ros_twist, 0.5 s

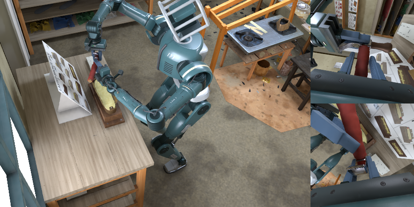R 457 -178 259, -2 2 -100, 87 -48 -3, 25. L 479 -129 260, 17 -99 2, 6 -1 -100, 39. Base. Camera 763 1140 1476, -30 -57 -77, -91 40 7

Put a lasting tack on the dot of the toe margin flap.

right_twist: {linear: {x: 0.000, y: 0.000, z: 0.000}, angular: {x: 0.00, y: 0.00, z: 0.00}}
right_gripper: {position: 0.000}
left_twist: {linear: {x: -0.005, y: -0.018, z: -0.002}, angular: {x: 0.03, y: 0.08, z: 0.08}}
left_gripper: {position: 0.039}
cmd_vel: {linear: {x: 0.000, y: 0.000}, angular: {z: 0.000}}
